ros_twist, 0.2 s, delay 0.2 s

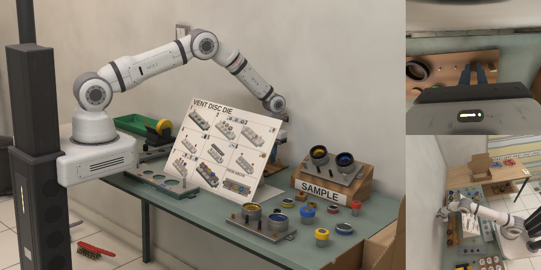R 680 -251 30, -1 0 -100, 9 -100 0, 14. Base. Camera -839 -1476 740, 65 69 -30, 73 -68 2

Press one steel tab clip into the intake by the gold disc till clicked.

twist: {linear: {x: -0.025, y: -0.097, z: 0.145}, angular: {x: 0.00, y: 0.00, z: 0.00}}
gripper: {position: 0.000}
cmd_vel: {linear: {x: 0.000, y: 0.000}, angular: {z: 0.00}}
